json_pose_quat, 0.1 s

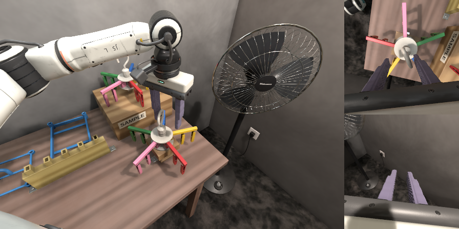R 449 -562 217, 76 -7 -64, -9 -100 0, 28. L 475 148 189, 1 0 -100, 22 98 0, 64. Base. Head 18 44. Camera 148 27 547, 68 22 -69, 31 -95 0
{"right": {"position": [0.449, -0.562, 0.217], "rotation": [0.018, 0.906, -0.039, 0.421], "gripper": 0.028}, "left": {"position": [0.475, 0.148, 0.189], "rotation": [0.003, 0.110, 0.994, 0.000], "gripper": 0.064}, "base": [0.000, 0.000, 0.000], "head": [0.316, 0.767]}

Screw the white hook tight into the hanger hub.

{"right": {"position": [0.450, -0.563, 0.216]}, "left": {"position": [0.479, 0.117, 0.200], "rotation": [0.002, 0.058, 0.998, 0.003]}, "head": [0.313, 0.767]}
